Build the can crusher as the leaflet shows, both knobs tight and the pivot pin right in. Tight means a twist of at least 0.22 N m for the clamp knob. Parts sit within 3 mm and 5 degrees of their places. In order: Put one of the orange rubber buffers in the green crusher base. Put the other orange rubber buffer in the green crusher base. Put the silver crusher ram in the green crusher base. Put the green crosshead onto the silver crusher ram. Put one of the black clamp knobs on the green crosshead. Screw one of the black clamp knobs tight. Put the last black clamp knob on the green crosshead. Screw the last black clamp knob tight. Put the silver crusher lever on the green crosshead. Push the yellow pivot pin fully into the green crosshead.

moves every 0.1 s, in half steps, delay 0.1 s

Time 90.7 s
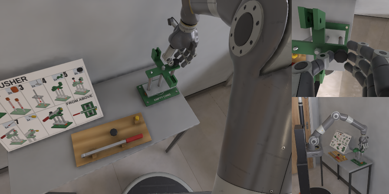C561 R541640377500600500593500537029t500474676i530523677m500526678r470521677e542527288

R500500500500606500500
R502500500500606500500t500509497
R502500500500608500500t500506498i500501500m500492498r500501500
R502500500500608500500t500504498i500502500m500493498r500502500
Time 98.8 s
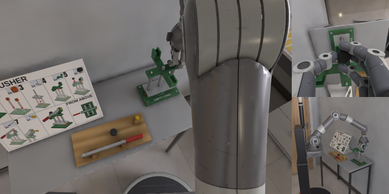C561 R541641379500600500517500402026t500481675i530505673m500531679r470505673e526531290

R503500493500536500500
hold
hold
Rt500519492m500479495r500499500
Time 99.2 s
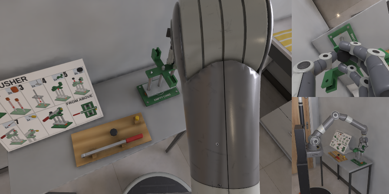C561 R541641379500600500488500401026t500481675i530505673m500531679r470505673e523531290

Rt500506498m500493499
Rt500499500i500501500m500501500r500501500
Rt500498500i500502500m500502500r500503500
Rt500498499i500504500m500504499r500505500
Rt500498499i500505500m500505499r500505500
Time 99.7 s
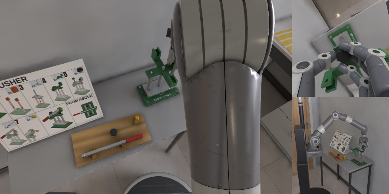C561 R541641378500600500488500401030t500478675i530506673m500532679r470506673e523531290

Rt500488500i500521504m500511500r500520504
Rt500485500i500522504m500507500r500521504
Ri500518504m500502500r500518504
Rt500495501i500510502m500496500r500510502
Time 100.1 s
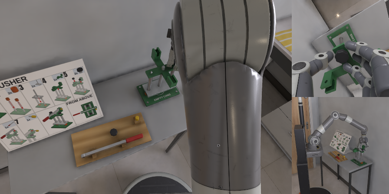C561 R542641378500600500487500401049t500469675i530523676m500541678r470523676e523531290

R498498500m500494500r500505501
R500484500m500494500
R500466498t500502500
R490446489500494500500t500503499i500499500m500499499r500499500
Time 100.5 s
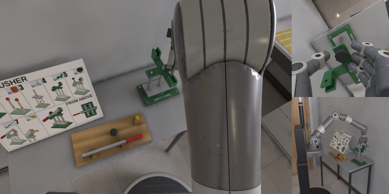C561 R542639378500600500488500401049t500463676i530532678m500536678r470532678e523531289

R478438477500486500500t500502500i500501500m500498500r500500501
R453458451500474500500t500501500
R431488426500458500500
R419510416500444500500
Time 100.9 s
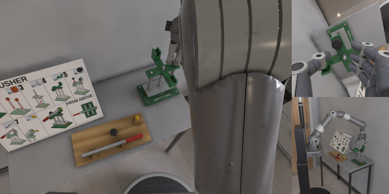C561 R536628372500600501499501400045t500465676i530533678m500533678r470532679e523523281

R419516416498436500500r500500499
R426520421498428498500
R434522430498424498500i500499500
R439522435498424500500
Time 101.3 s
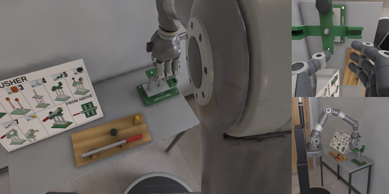C561 R519632354500600501546501411044t500465676i530533678m500533678r470532678e522515267

R444522440498424500500
R448524444500424500500
R449526446500424500500
R449526448498424500500
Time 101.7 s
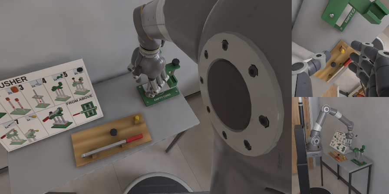C561 R506637340500600501588500452044t500465676i530532678m500533678r470532678e523511261

R449528448498424500500
R449534446500426502500
R446538442500426502500
R441546439498424500500
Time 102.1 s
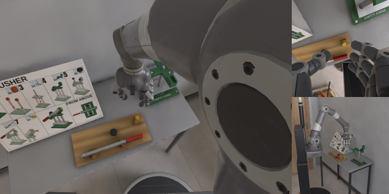C561 R495644329500600501600500509044t500465676i530532678m500533678r470532678e522510258

R439556437498426500500
R439570437500434500500
R446578440500442500500
R460582456500454502500
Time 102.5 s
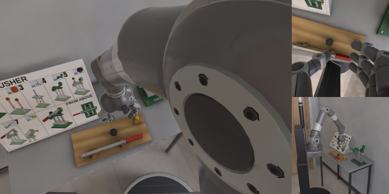C561 R481656315501600500580500561044t500465676i530532678m500533678r470532678e517513260

R475578474500468502500
R490560487500482502500
R495538497
R500518500
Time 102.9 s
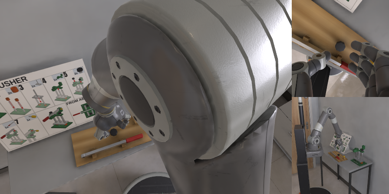C561 R475673308500600500560500580044t500465676i530532678m500533678r470532678e509520268

R502506502500500500500
R502500500
hold
hold
hold
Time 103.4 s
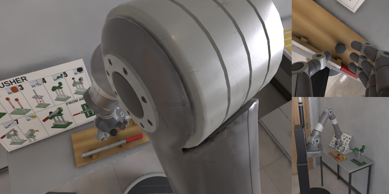C561 R475675308500600500560500580044t500465676i530532678m500533678r470532678e508521270

R500512502
R500526502e495516521
R500540502
R502546502
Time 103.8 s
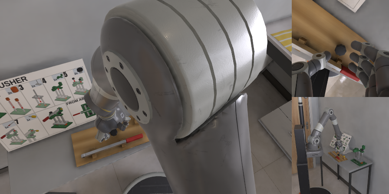C561 R475679308500600500560500580044t500465676i530532678m500533678r470532678e507523272

R500538500
R500524500
R502510500
hold
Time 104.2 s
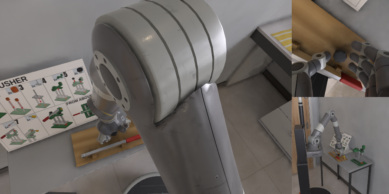C561 R475686308500600500560500580044t500465676i530532678m500533678r470532678e504528276

hold
R500500500t500504500i500496500m500495500r500497500
Rt500512500i500488500m500488500r500489500
Rr500489500
Rt500503499i500499500m500498499r500499500
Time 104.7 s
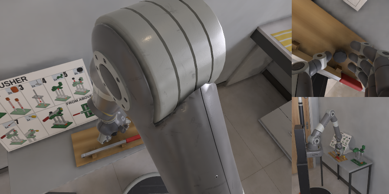C561 R475686308500600500560500580035t500469676i530528678m500528678r470529678e504528277

Rt500505498i500500499m500497498r500500499
Rt500509496i500498498m500493497r500498498
R500496500t500510497r500496499
R500482500i500496500m500491498r500496500
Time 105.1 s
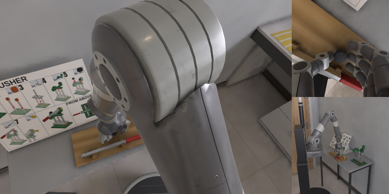C561 R475686308500600500560500580029t500474675i530523677m500526678r470524677e504528277

R500470500i500498500r500498500
R500464500i500498500m500489497r500498500
R500466500t500508498i500498500m500488497
R500478500
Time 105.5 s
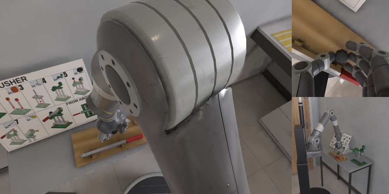C561 R475681308500600500560500580028t500476675i530520677m500528679r470521677e506524273

hold
Rm500487497r500499500
hold
R502498500
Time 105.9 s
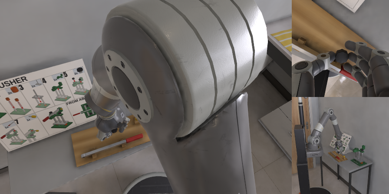C561 R475678308500600500560500580028t500477675i530518677m500528679r470520677e508523272

R505486505500492500500
R510470514500480500500t500508498i500499500m500486496r500499500
R521452531500464500500
R532440547500448500500
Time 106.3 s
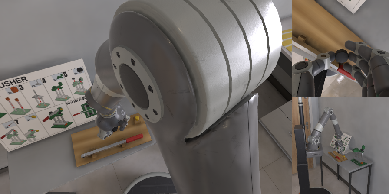C561 R476675310500600500554500584028t500476675i530518677m500527679r470519676e510521271

R537440553500434500500
R539446552498426500500
R534454549498422500500
R530460546500422500500
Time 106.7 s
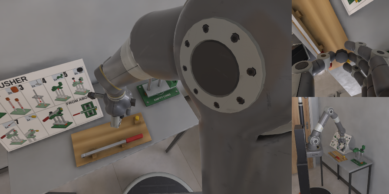C561 R484662320500600500509500600028t500476675i530517677m500527679r470518676e523517271

R529466540500422498500
R527468538500422498500
R526470536500422500500
R526472536500420500500
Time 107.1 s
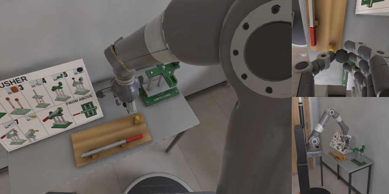C561 R490654330500600500451500587028t500476675i530517677m500527679r470518676e532516273

R526472536500420500500
R524472537500422500500
R525472539500422500500
R529472540500422498500
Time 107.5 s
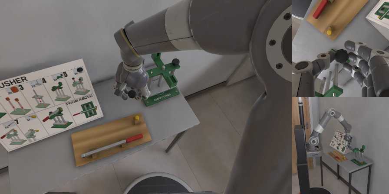C561 R496647338500600500410499544028t500476675i530517677m500527679r470518676e540516274

R531470543500422500500
R532468547500422500500
R540464556500422500500
R545462566500424500500
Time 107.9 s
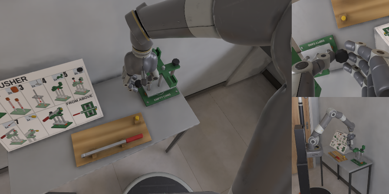C561 R503641347500600500401500485028t500476675i530517677m500527679r470518676e547518277

R550470569500434500500i500499500m500485496r500499500e539526530
R547482565500446500500
R529504542500466498500
R509522517502486498500
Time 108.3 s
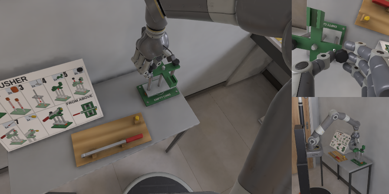C561 R513634362499600500421499439027t500476675i530517677m500527679r470518676e555523283

R498518502502496500500
hold
hold
hold
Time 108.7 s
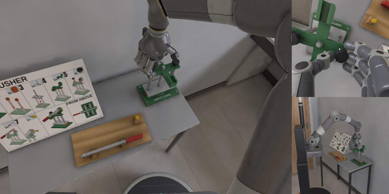C561 R514637364500600500425500433027t500476675i530516676m500527679r470517676e556525285

R500506500
R502512502
R504514501
R502512502
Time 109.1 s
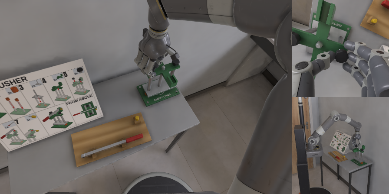C561 R514638364500600500425500434027t500476675i530516676m500527679r470517676e556526286

R500506500
hold
hold
R500502500500524500500
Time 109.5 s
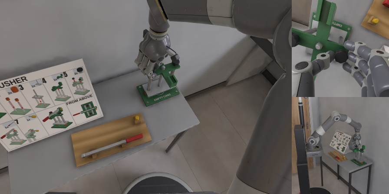C561 R515640365500600500425500434027t500476676i530516676m500526679r470517676e556526286

R500502500500552500500
R500502498500578500500
R500502498500596500500
R500502498500604498500
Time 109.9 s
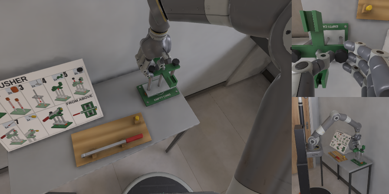C561 R515640364499600500404499473027t500476676i530516676m500526679r470517676e554525286

R500502498500606498500
R498502500500606500500
R500502500500606500500
R500502500500604500500
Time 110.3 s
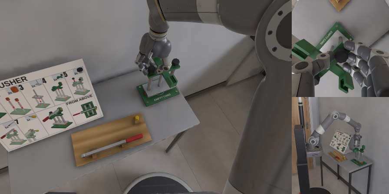C561 R515640364500600500414500551027t500475676i530516676m500526679r470517676e548523284

R498502500500604500500
R498502500500606498500
R498502500500606498500t500511497m500486496
R500502500500604500500e479498497
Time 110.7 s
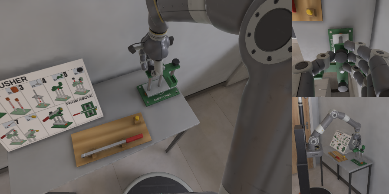C561 R514640364500600500477500597027t500475676i530516676m500526679r470517676e541522282

R500502502500604500500
R500504502500604500500
R500504502500604500500
R500502502500606500500t500509497m500487496
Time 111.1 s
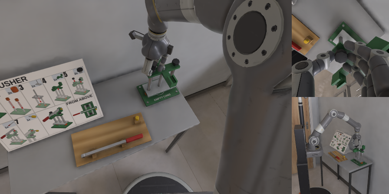C561 R514640364500600500554500584027t500475676i530516676m500526679r470517676e536521281

R500502502500606500500
R500504502500604500500
R500504502500606500500
R502502502500608500500
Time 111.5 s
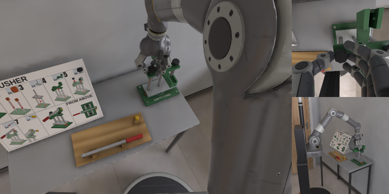C561 R514640364500600500598500520027t500475676i530516676m500526679r470517676e530521280

R502502502500608500500
R502504502500610500500
R502502502500610500500e475504498
R502502502500610500500
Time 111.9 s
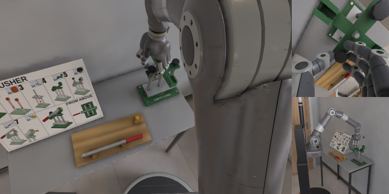C561 R514640364500600500580500440027t500475676i530516676m500526678r470517676e523522279

R502504502500604500500
R502502500500584500500
R502502500500560500500t500507498m500491498
R502502500500532500500t500502499m500497499
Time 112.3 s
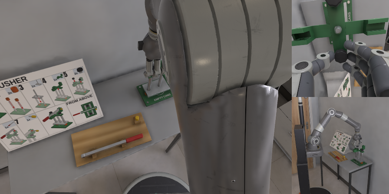C561 R514640365500600500522500402027t500475676i530516676m500526678r470517676e518523278

Rt500499500i500501500m500501500r500501500
Rt500498500i500503500m500502500r500503500
R500502500t500497500i500504500m500503500r500504500
R500502500t500495500i500506500m500504500r500506500
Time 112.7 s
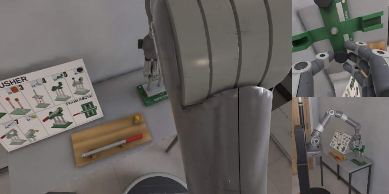C561 R514640365500600500513500401032t500473676i530518676m500528679r470519676e516523278

Rt500492500i500511501m500506500r500510501
Rt500494499i500510501m500502499r500509501
Ri500508501r500507501
Rt500499500
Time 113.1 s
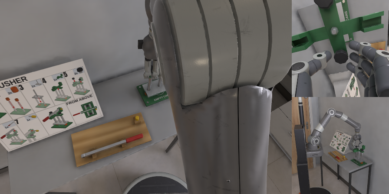C561 R514640365500600500513500401042t500466676i530528677m500532678r470528677e516523278

R500498500500496500500
R500494498500476500500
R501492496500450500500
R502496498500422500500
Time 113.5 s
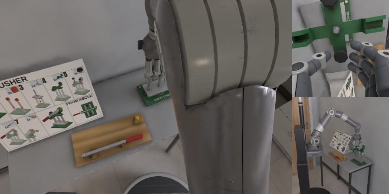C561 R514639364500600500527500404042t500466676i530531678m500532678r470531678e517523278

R502500500500402500500
R500500500500394500500
R500498500500394500500
R500498500500394500500
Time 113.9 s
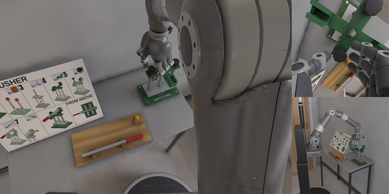C561 R514639364500600500585500447042t500466676i530531678m500532678r470531678e523521278

R502500502500394500500
R502500502500394500500
R500500500500394500500e534500507
R500500500500394500500
